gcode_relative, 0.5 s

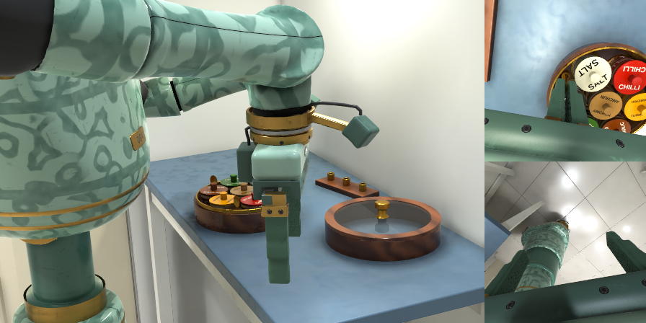R 386 -277 224, 0 0 -100, 0 -100 0, 110. L 299 433 87, 8 -6 -100, -64 -77 -1, 4. Base. Camera 478 -1023 550, -17 94 -29, 99 16 -5

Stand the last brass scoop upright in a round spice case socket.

T2 G91 G1 X0.0 Y0.3 Z-4.0 A0.0 B0.0 C0.0 S0.0
